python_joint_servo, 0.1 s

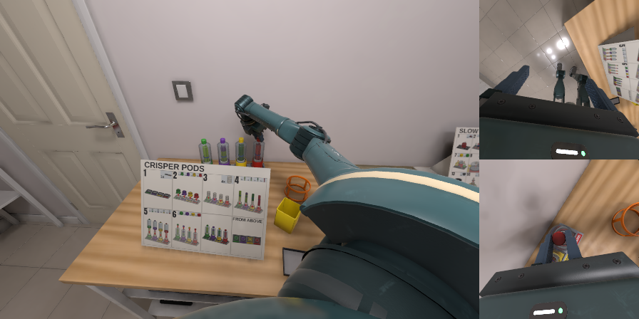R joints 73 49 -58 52 -140 95 85, 557 -585 199, 1 -50 -87, -100 -1 0, 24. L joints 128 43 -111 89 117 -97 43, 472 236 384, 0 0 -100, 0 -100 0, 110. Torso joints 427. Base. Head -41 36. Camera 95 -57 571, 61 -53 -58, -66 -75 0
right.servo_j([1.271, 0.863, -1.019, 0.906, -2.444, 1.657, 1.476])
right.gripper.move(0.024)
left.servo_j([2.243, 0.742, -1.936, 1.551, 2.049, -1.694, 0.748])
left.gripper.move(0.110)
torso.move(0.427)
base.move(0.000, 0.000, 0.000)
head.move(-0.716, 0.625)

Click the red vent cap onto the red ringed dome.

right.gripper.move(0.037)
head.move(-0.718, 0.625)
